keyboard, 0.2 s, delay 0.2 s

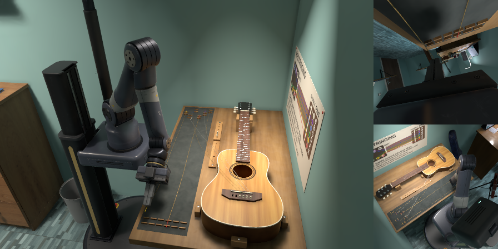R -169 748 680, -18 52 -83, 97 -3 -23, 1. Base. Camera 816, -2 54 84, 100 4 0

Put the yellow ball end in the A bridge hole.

> d12 r41 w14 i5 e2 l3 x1
